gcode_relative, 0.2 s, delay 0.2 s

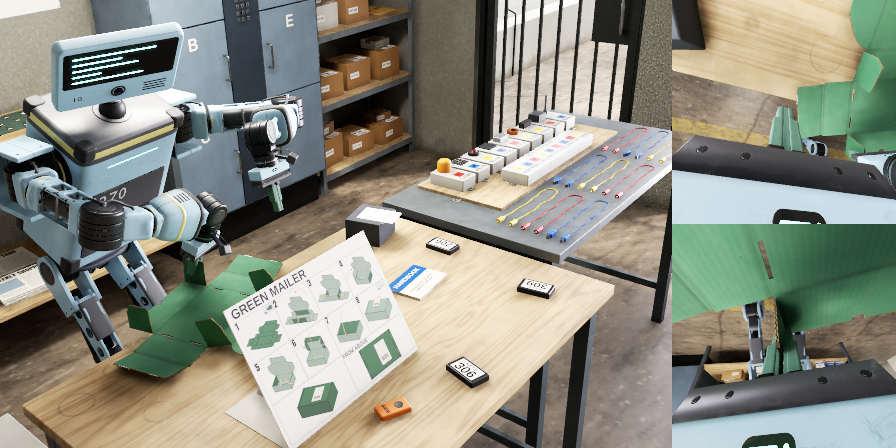R 346 -10 48, -38 -9 -92, 20 -98 1, 2. L 468 219 172, 21 -2 -98, -7 -100 1, 0. Base. Camera 1739 -1176 1021, -55 71 -44, 81 59 -5

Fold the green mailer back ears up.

T1 G91 G1 X9.2 Y10.1 Z0.5 A0.3 B-0.3 C-4.9 S0.0
T2 G91 G1 X0.0 Y0.0 Z0.0 A0.0 B0.0 C0.0 S0.1
